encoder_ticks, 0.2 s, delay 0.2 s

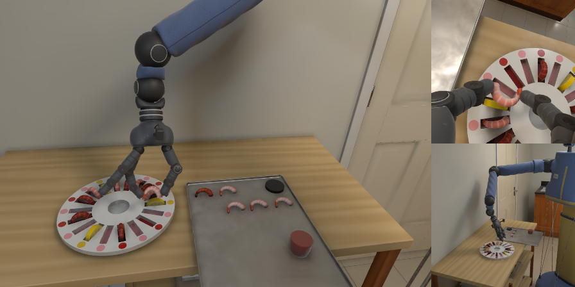R joints 86 31 -116 87 -50 25 99, 735 -86 89, -29 40 -87, 67 73 11, 83, tips 0 -25 176, 15 124 157, -15 37 179. Torso joints 947. Base. Camera 343 381 567, 37 -79 -49, -89 -45 3
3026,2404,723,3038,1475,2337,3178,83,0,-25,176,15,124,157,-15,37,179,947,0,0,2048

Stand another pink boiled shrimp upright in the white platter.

3060,2247,715,2989,1379,2088,3274,67,0,-18,175,15,127,156,-15,29,178,947,0,0,2048
